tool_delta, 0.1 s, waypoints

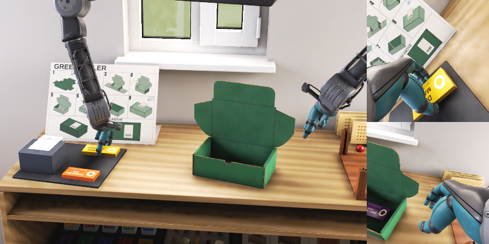R 383 663 1537, -34 93 15, 39 0 92, 40, tips 15 20 124, 24 74 125, 6 74 125, -10 40 66. L -285 842 1782, -23 97 6, -21 2 -98, 58, tips 15 -10 125, 23 -84 126, 6 -83 126, -10 -40 66. Base. Camera 867, 0 38 92, 100 -1 0

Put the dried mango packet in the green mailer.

R499499499500500500501t500500500m500500500r500500500 L500503501498500499484t500501500i500512500m500499500r500500500 B500500500
